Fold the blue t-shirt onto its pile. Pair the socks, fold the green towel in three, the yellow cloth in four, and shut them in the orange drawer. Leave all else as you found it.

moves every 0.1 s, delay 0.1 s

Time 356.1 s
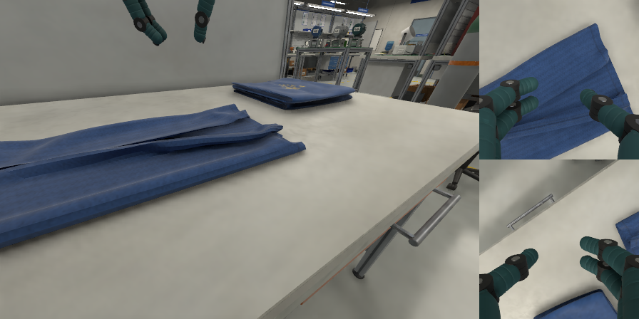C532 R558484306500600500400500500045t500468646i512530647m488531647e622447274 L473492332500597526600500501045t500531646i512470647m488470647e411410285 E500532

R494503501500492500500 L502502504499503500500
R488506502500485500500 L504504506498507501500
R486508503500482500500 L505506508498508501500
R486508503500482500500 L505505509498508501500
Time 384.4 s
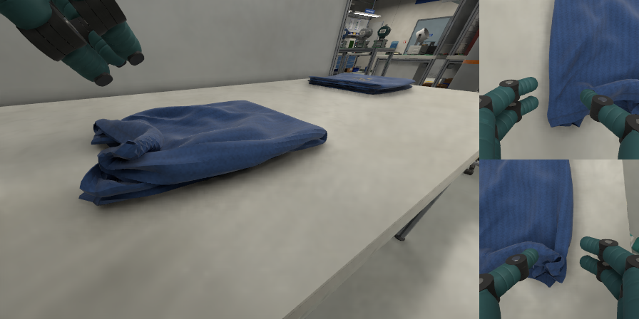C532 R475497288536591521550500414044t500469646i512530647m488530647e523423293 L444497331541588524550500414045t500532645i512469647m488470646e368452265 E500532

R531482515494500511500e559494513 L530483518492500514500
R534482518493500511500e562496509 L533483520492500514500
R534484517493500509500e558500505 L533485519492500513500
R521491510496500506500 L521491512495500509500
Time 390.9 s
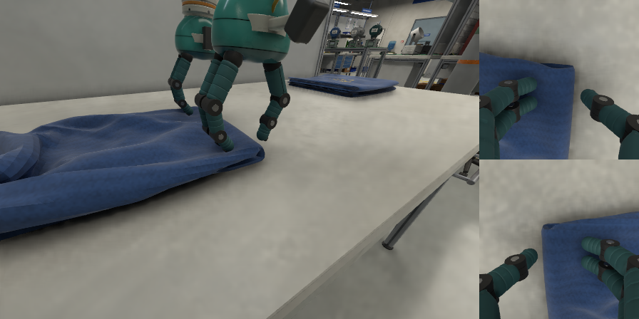C532 R498523306492600495415490449047t500467646i512532647m488532647e572437304 L476523346491599495586510551047t500533645i512468647m488468646e420462306 E500532

hold
hold
hold
R500502500 L500502500
R500503500 L500503499
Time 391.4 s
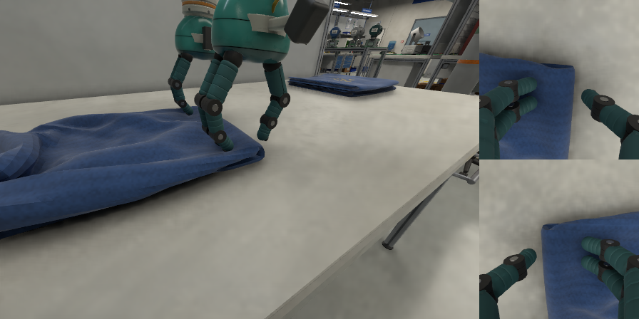C532 R498523306492600495415490449048t500467646i512532647m488532647e572437304 L476523346491600495586510551048t500533645i512468647m488468646e420462306 E500532

R500504500 L500504499
R499504500 L500504500
R499503500 L500503500
R500503500 L500503500
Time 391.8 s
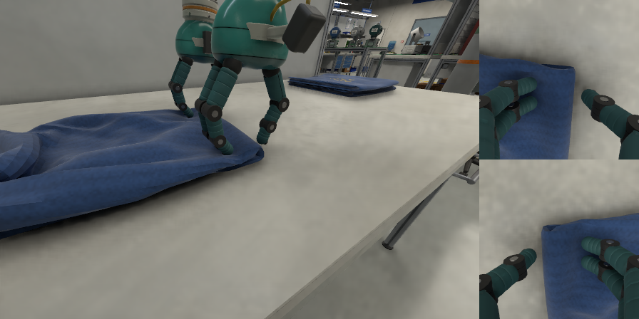C532 R498525306492600495415490449048t500467646i512532647m488532647e571437305 L476524346491599495586510551048t500533645i512468647m488468646e420463306 E500532

R500504499 L499504500
R500504499 L499504500
R500504500 Li500499500
R500504500 L500503500
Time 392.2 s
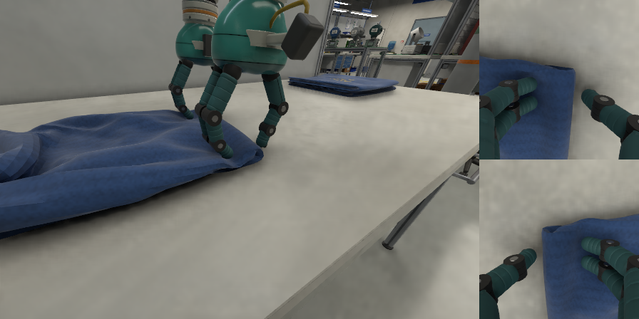C532 R498526306492600495415490449048t500467646i512532646m488532647e571438305 L475525346491599495586510551047t500533645i512469646m488469646e420464306 E500532

hold
R500502500500500500500i500501501 L499503500m500499501
R500503500
Rm500501500
Ri500502501 L500504500i500499501
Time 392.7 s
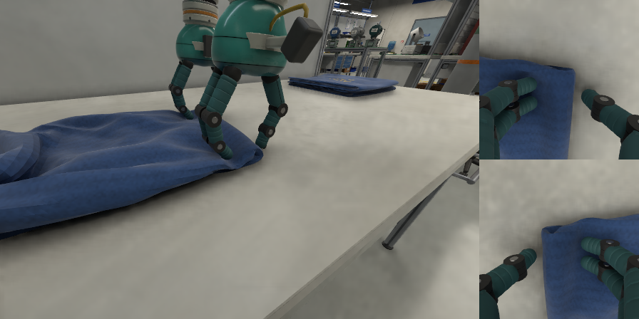C532 R498526306491599495415490449047t500467646i512531646m488531646e571439305 L475526346491599495586510551048t500533645i512468646m488468647e420464306 E500532

hold
L499503500
hold
Lm500499501
Rt500501500i500501501 Li500500501m500500501
R499503499t500505499i500497500m500497500 L498503499t500495499i500504499m500504499
R498503499t500504500 L497503499t500497500i500503500m500504500
R498503499t500506499i500496500m500496500 L497504498t500495499i500505499m500505499
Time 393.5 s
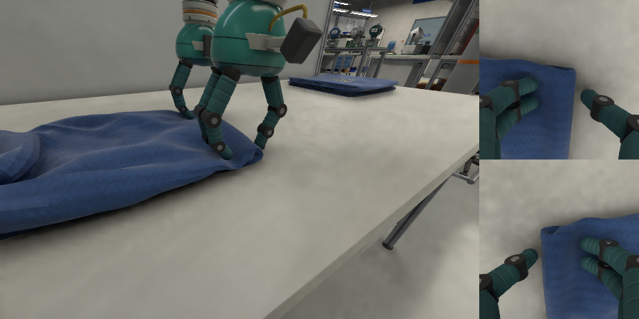C532 R498526306491599495415489449043t500469645i512530646m488530646e571439305 L475526346491599495586510550043t500531645i512470646m488470646e420464306 E500532

R498503499t500514496i500490498m500490498 L497503499t500487497i500511498m500511498
R498503499t500502499i500499500m500499500 L497503499t500499500i500500501m500500501
R498503499t500512497i500491498m500490498 L498503499t500489498i500508499m500508499
R499502499t500521492i500483495m500482495 L498502499t500479492i500517495m500517495
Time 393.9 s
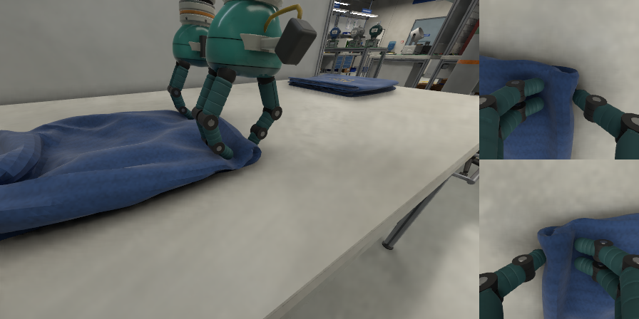C532 R497526305491599495415490449029t500477643i512524645m488524645e570439306 L474526345491599495586510550031t500524644i512476645m488476645e419464306 E500532

R499502499t500527488i500478493m500478493 L497503499t500472487i500523492m500523492
R498503499t500521490i500481494m500481493 L497503499t500478490i500520493m500520493
R498503499t500513495i500486497m500486496 L497502499t500487495i500514496m500513496
R498503499t500511496i500488497m500488497 L497503499t500489496i500513497m500512497
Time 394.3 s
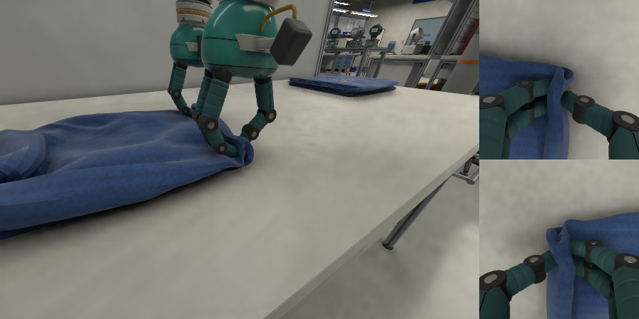C532 R495526305491599495415490449004t500492639i512513642m488513643e569439306 L473526345491599495586510551004t500508639i512487643m488488642e417464306 E500532

R498503499t500515493i500485495m500485495 L497503499499500500500t500486494i500515495m500514496
R498503499i500485495 L497503499t500485493i500515494m500515495
R498503499t500518491i500484494m500484493 L496504499t500482491i500517493m500516493
R498503498t500519490i500482493m500482493 L496504498t500480489i500518492m500518492
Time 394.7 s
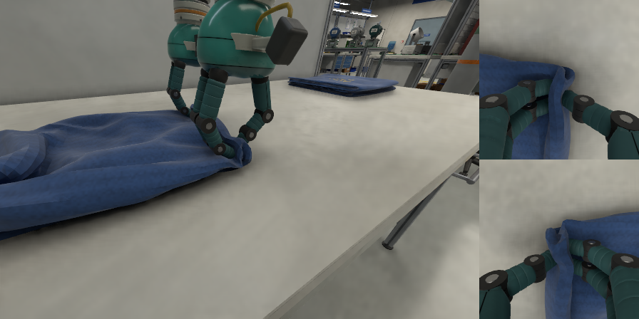C532 R495526304491599495415490449003t500491640i512512644m488512644e568439306 L472526344491599495586510550003t500509641i512488644m488489644e416464305 E500532

R497503498t500520489m500482492 L496503498i500519492
R497503499 L496503499
R497503499t500521489i500482492m500482492 L496503499t500480489
R497503498 L496503499m500518492
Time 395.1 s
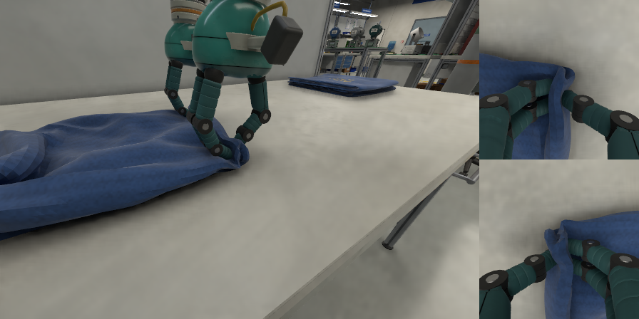C532 R494526304491600495415490449003t500491641i512512644m488511644e567439306 L471526343491599495586510550003t500509641i512488644m488489644e415464305 E500532

L496504499i500519491
R498503499t500521488i500481492m500481491 L497503499
hold
L498504500t500479489m500519492
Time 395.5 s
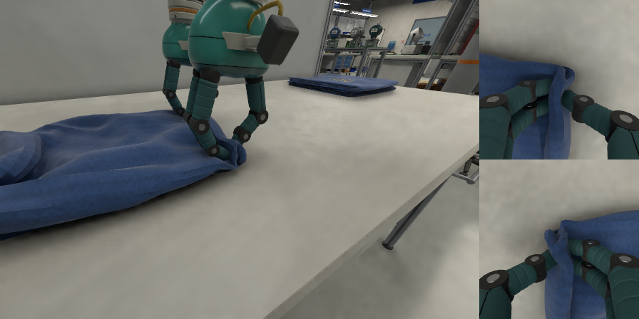C532 R493526303491600495415490449003t500491641i512512644m488512644e566439306 L471525343491599495586510550003t500509641i512488644m488489644e414464305 E500532

hold
hold
R500503500 Li500520491m500519491
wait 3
R497494498500500499500 L495495498501500499500t500478488
R494484496501500497500 L492486497501500498500
R492479495502500497500t500522488i500481491 L491480497502500497500m500520491
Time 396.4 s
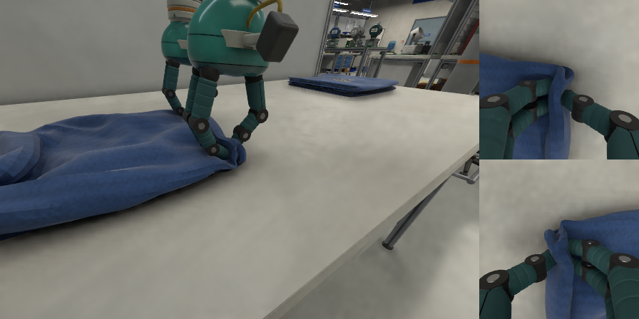C532 R493525303492600495415490449003t500491641i512512644m488512644e566438306 L470524342492600495586509550003t500509641i512488645m488489645e413463304 E500532

R493477495502500497500m500481491 L492478496502500497500i500521490
R494477496501500497500e490482495 L493478496502500497500t500478487
R494478497501501497500i500480491m500480491 L493478497501500497500
R494478497501501497500 L492478497501499497500m500521490
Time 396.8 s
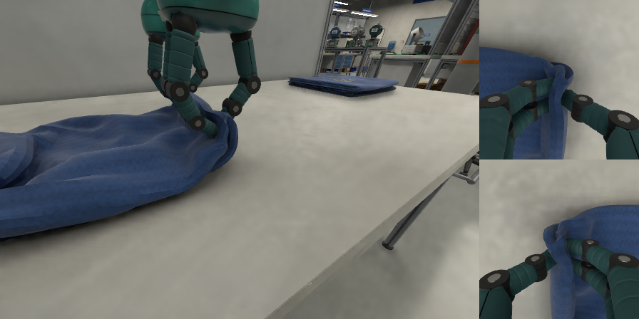C532 R489514301497600498414496449003t500491642i512512645m488512645e560430304 L466514341497600499586503551003t500509642i512488645m488489645e405458301 E500532

R495477496502500497500 L492478496502499497500
R495476496503499496500t500523486 L493477496502499497500i500521490
R494476497503498495500 L492476496502499496500
R494477497502498495500m500480490 L491476497503498495500
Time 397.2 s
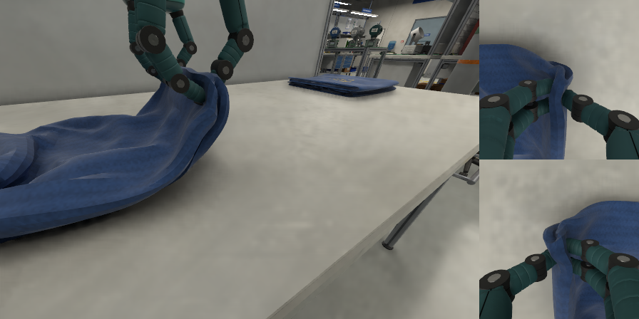C532 R488505299502600501414502449003t500491642i512511645m488511645e557425302 L464506339501600501586499552003t500509642i512488645m488489645e401454299 E500532

R495476497503498495500e488482491 L491476497503498495500
R495475497503498495500e488482490 L491476496503498495500
R495475497503499495500e488485491 L491475496503498495500
R495476497503499495500e488486491 L492476497503498496500
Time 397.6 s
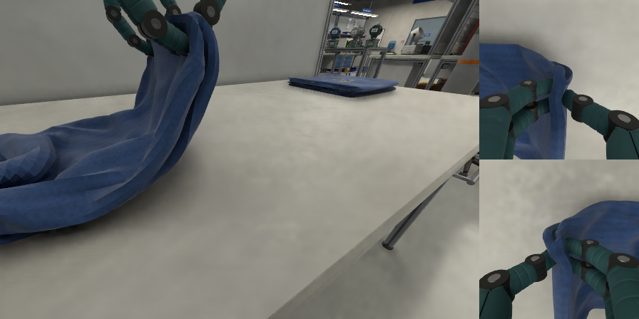C532 R485495298509599505416510446003t500491642i512511645m488511645e552418298 L460495337508599506584490554003t500509642i512489645m488489645e394450294 E500532

R495475498503498495500e488485490 L492475498503498496500
R496475499503498495500e489487490 L493475498503498495500
R496476498503498495500e490487490 L493475498503498495500
R497477498503498495500 L495476498502498495500
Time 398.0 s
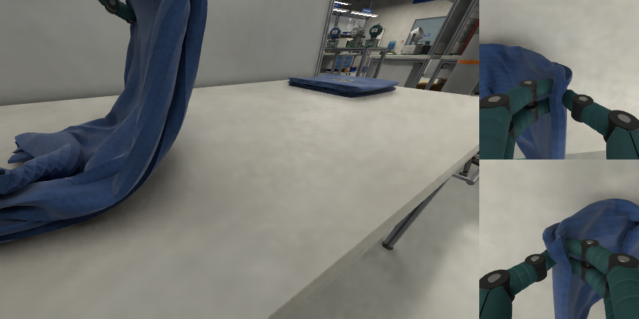C532 R483484298516598510419519445003t500491642i512511645m488511645e547412294 L457484336515598511581481555003t500509642i512489645m488490645e388446289 E500532

R498476500503498495500 L496476500503498495500
R500476501504496495500 L497477501504496495500t500477486
R501475502505494495500 L498476501505494495500
R503475504506493494500 L498475501505493495500
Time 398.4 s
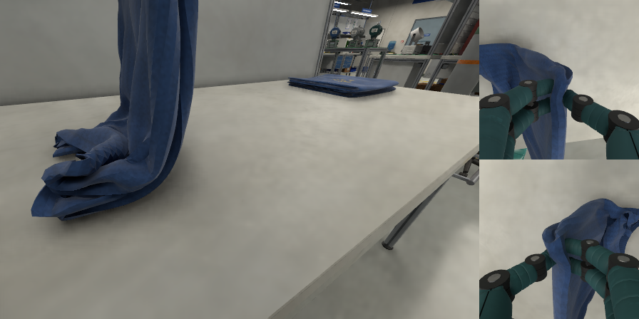C532 R483473298522596516423527442003t500491642i512511645m488511645e543407290 L455474335522596517577472557003t500509642i512489645m488490645e385443285 E500532

R505475506506492494500e498487488 L497475502505492495500
R506475508505492495500e501487488 L498475502506492494500
R507475510505493495500 L498475502506492494500
R508475511506493494500 L498475502505493495500e496490492
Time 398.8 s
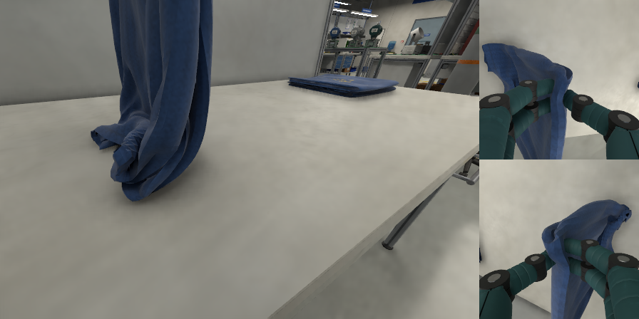C532 R485462301527592527433538437003t500491642i512511645m488511644e543402285 L454462336527592528567461563003t500509642i512489645m488490645e383440282 E500532

R509476512506493494500 L498476502505493495500
R510478512506492494500m500480491 L498478502506492494500
R510480512505492494500 L499481502506492494500
R510481513505493494500 L499482501505492495500
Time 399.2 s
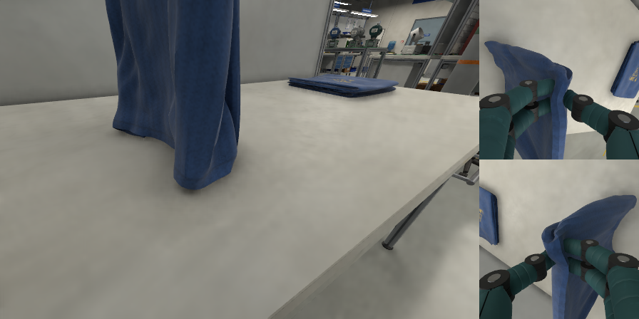C532 R489452306531587538444549433003t500491642i512511645m488511644e544399282 L454452337531587539556451566002t500509642i512489645m488490645e381436279 E500532

R510483513506493495500t500524486 L499483500505493495500
R511485512505491496500 L500485500505492496500
R511486512504490498500 L502487500504491498500
R512487513504490499500t500525485i500480490 L504487500504490499500
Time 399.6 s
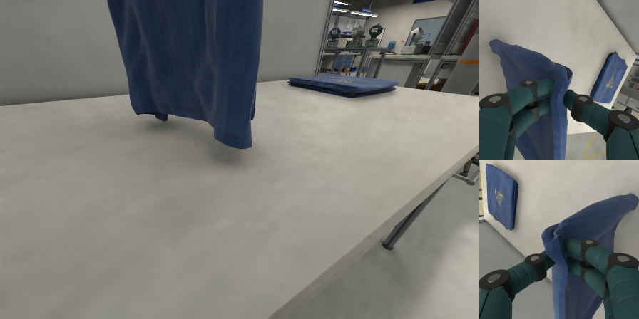C532 R493444312531582548456558431003t500490643i512511645m488510645e549397281 L453444338531581549544442568002t500509642i512489645m488490645e380434276 E500532

R514488514504491499500 L505488500503490499500
R514488514503490499500 L507488501503490499500
R514488515503490498500e523499497 L508488502504490499500
R516489516504490498500 L510489502504490499500
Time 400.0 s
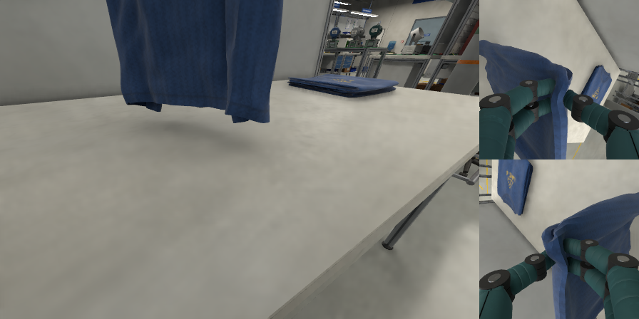C532 R498439319524578557467562429003t500490643i512511645m488511645e558397281 L456439338524578557533438571002t500509642i512489645m488490645e383431278 E500532

R516489515504490499500 L511490501504490499500
R517490516504490499500 L513490501504490499500
R518491517503490499500 L513491502503490499500
R518492518503490499500e527511503 L515492502503490499500
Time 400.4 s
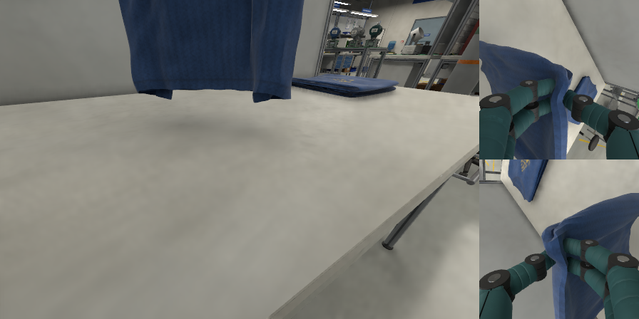C532 R505434326517574565480567429003t500490643i512511645m488511645e568397280 L460434339516574565521433571002t500509642i512490645m488490645e389427282 E500532

R518493518504490499500e526515506 L516493502504490499500
R519494519504490499500e527515504 L516494502504490499500
R520495519504490499500 L517494501504490498500
R521496519504490498500 L518496501504491498500
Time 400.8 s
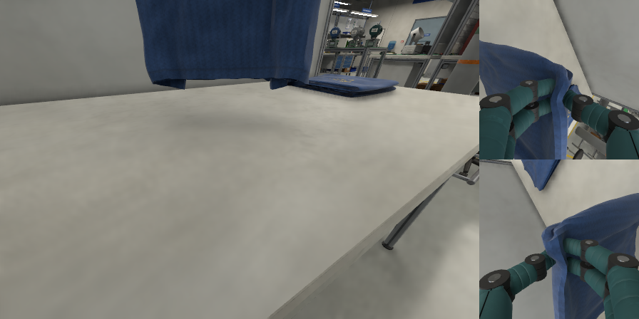C532 R514430335506570571493571430003t500491643i512511645m488511645e583404282 L468430340505570571508428569002t500509642i512490645m488490645e400422287 E500532

R519497518503491499500 L516498501503491499500
R512499511502495499500 L510499501502494500500
R504499504
R499499500500500500500
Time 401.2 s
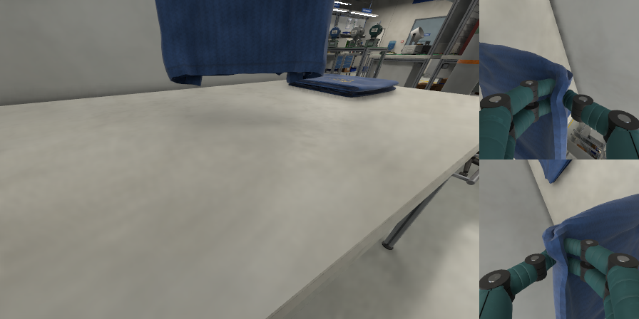C532 R520429342499567574501574433003t500491643i512511645m488511645e590408281 L473429341498567574500426567002t500509642i512490645m488490645e406420290 E500532

hold
R501500500
hold
hold
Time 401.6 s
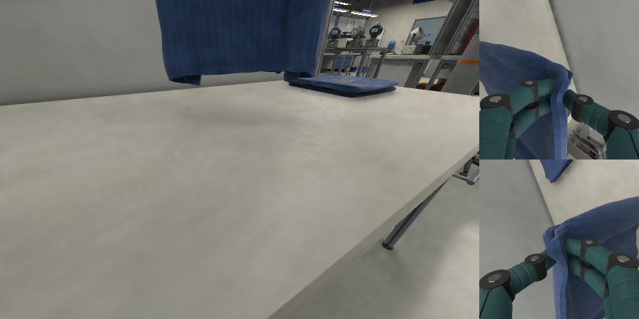C532 R520429342499567574501574433003t500491643i512511645m488511645e590408281 L473429341499567574500426567002t500509642i512490645m488490645e406420290 E500532

hold
hold
hold
hold
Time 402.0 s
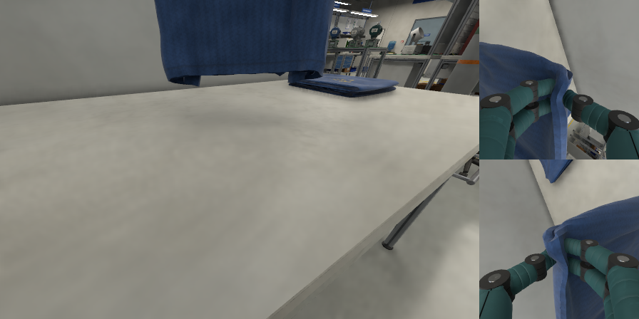C532 R520429342499567574501574433003t500491643i512511645m488511645e590408281 L473429341499567574500426567002t500509642i512490645m488490645e406420290 E500532

hold
hold
hold
hold
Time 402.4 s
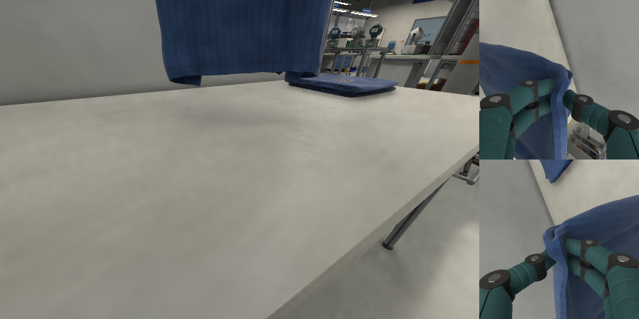C532 R520429342499567574501574433003t500491643i512511645m488511645e590408281 L473429341499567574500426567002t500509642i512490645m488490645e406420290 E500532

hold
hold
hold
hold
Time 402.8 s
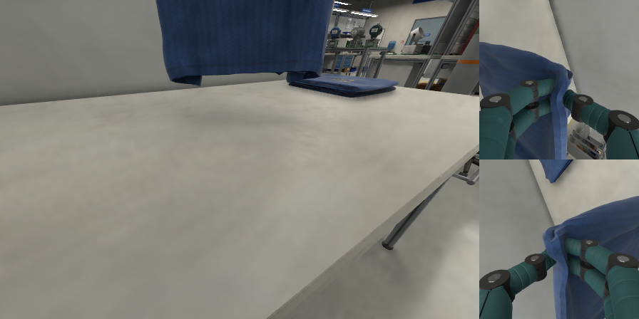C532 R520429342499567574501574433003t500491643i512511645m488511645e590408281 L473429341499567574500426567002t500509642i512490645m488490645e406420290 E500532

hold
hold
hold
hold
